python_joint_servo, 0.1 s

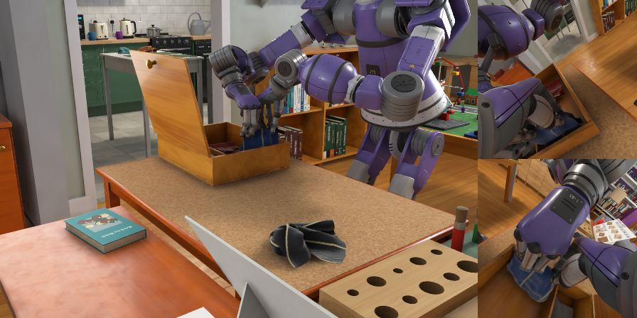R joints 69 32 -46 94 80 -80 -46, 480 -66 908, 0 0 -100, 0 100 0, 0, tips 15 37 125, 21 52 126, 4 52 126, -12 47 122. L joints 73 23 -63 105 70 -71 -22, 405 -65 907, 0 0 -100, 0 100 0, 0, tips 14 -36 125, 20 -51 126, 3 -50 126, -12 -48 122. Torso joints 454. Base. Camera 1254 1000 1239, -54 -78 -30, -82 57 -1
right.servo_j([1.206, 0.561, -0.806, 1.635, 1.402, -1.395, -0.811])
right.gripper.move(0.000)
right.move_thumb(0.015, 0.037, 0.125)
right.move_index(0.021, 0.052, 0.126)
right.move_middle(0.004, 0.052, 0.126)
right.move_ring(-0.012, 0.047, 0.122)
left.servo_j([1.281, 0.407, -1.103, 1.836, 1.219, -1.244, -0.389])
left.gripper.move(0.000)
left.move_thumb(0.014, -0.036, 0.125)
left.move_index(0.020, -0.051, 0.126)
left.move_middle(0.003, -0.050, 0.126)
left.move_ring(-0.012, -0.048, 0.122)
torso.move(0.454)
base.move(0.000, 0.000, 0.000)

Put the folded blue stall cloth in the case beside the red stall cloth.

right.servo_j([1.192, 0.556, -0.812, 1.621, 1.391, -1.379, -0.829])
right.move_thumb(0.019, 0.068, 0.111)
right.move_index(0.019, 0.033, 0.118)
right.move_middle(0.005, 0.042, 0.121)
left.servo_j([1.263, 0.411, -1.111, 1.829, 1.201, -1.224, -0.401])
left.move_thumb(0.018, -0.068, 0.111)
left.move_index(0.019, -0.033, 0.117)
left.move_middle(0.005, -0.040, 0.121)
left.move_ring(-0.013, -0.047, 0.121)
